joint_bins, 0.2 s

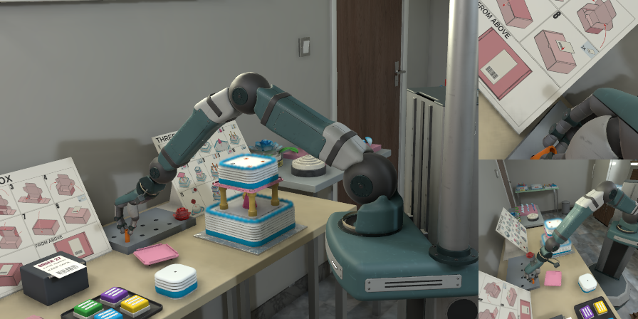R joints 32 52 81 2 0, 676 -366 823, 11 -7 -99, 84 -52 13, 5, tips 16 35 124, 24 56 125, 6 55 126. Torso joints 569. Base. Camera 332 1171 1413, 1 -97 -25, -100 1 -5

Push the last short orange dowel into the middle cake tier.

128 119 129 136 128 0 128 128 128 128 127 128 128 127 128 128 128 128 128
